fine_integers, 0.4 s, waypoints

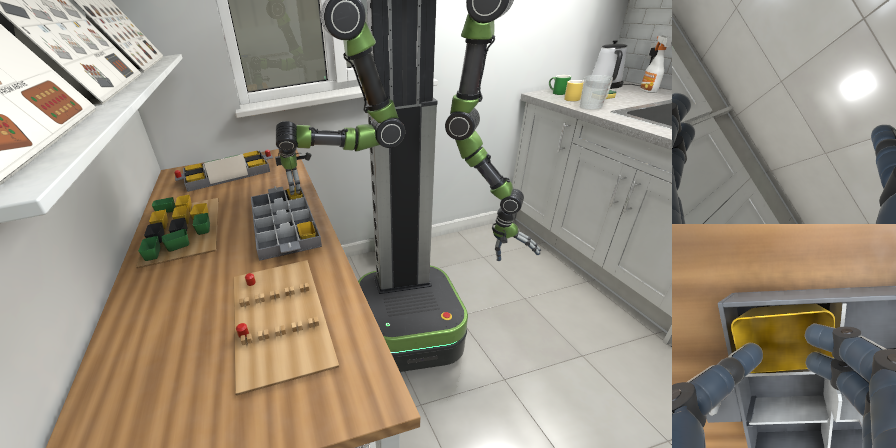R 20 -452 927, 0 0 -100, 98 19 0, 31, tips 0 -24 146, 12 24 147, -12 23 147. L 195 383 596, 29 41 -87, -50 -71 -50, 126, tips 0 75 145, 12 -74 147, -12 -74 147. Base. Camera 1309 -353 1539, -85 3 -53, 10 99 -10
2005,-45229,92690,-19944,-24263,-37,3085,0,-2445,14556,1152,2370,14655,-1152,2331,14693,19530,38273,59612,-25110,7920,-2108,12610,0,7517,14544,1151,-7408,14653,-1152,-7409,14653,0,0,0

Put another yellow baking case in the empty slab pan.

1929,-45150,91408,-19930,-24272,-45,3055,0,-2452,14552,1151,2349,14714,-1152,2305,14691,19530,38270,59613,-25109,7923,-2096,12610,0,7519,14543,1151,-7410,14652,-1152,-7410,14652,-20,-3,-1
